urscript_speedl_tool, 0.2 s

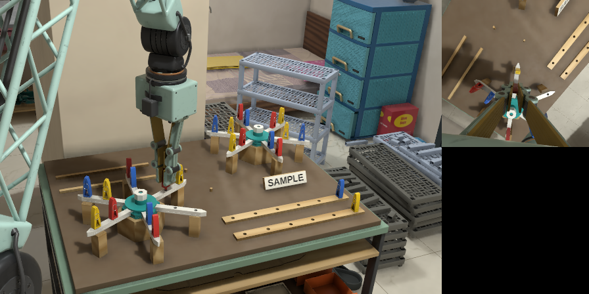R -102 636 1112, 0 100 0, 78 0 -63, 11. Base. Camera 1538, 2 45 89, 100 -5 0

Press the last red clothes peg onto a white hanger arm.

speedl(in_tool([0.000, 0.000, 0.026, 0.00, 0.00, 0.00]), a=5)
rq_move(254)
set_base([0.000, 0.000, 0.00])
